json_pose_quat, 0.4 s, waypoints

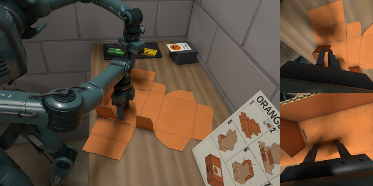R 426 133 15, 5 0 -100, 14 99 0, 59. L 419 317 113, -3 -7 -100, 81 -58 2, 12. Base. Camera 552 -490 660, -8 75 -65, 99 14 4
{"right": {"position": [0.426, 0.133, 0.015], "rotation": [0.023, 0.073, 0.997, -0.001], "gripper": 0.059}, "left": {"position": [0.419, 0.317, 0.113], "rotation": [0.025, 0.889, 0.456, -0.030], "gripper": 0.012}, "base": [0.000, 0.000, 0.000]}

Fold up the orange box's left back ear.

{"right": {"position": [0.426, 0.131, 0.003], "rotation": [0.023, 0.072, 0.997, -0.001]}, "left": {"position": [0.496, 0.356, 0.082], "rotation": [0.002, 0.992, 0.127, 0.006], "gripper": 0.006}}
